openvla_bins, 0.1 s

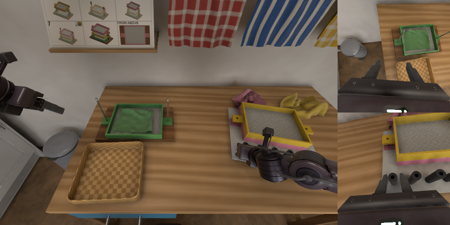R 315 142 614, 15 -2 99, 98 15 -14, 33. L -384 -11 476, 17 30 94, 97 11 -21, 69. Base. Head 0 47. Camera 596, 0 -68 -73

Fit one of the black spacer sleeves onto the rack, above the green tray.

128 128 128 128 128 128 76 128 128 128 128 128 128 159 128 128 128 128 128
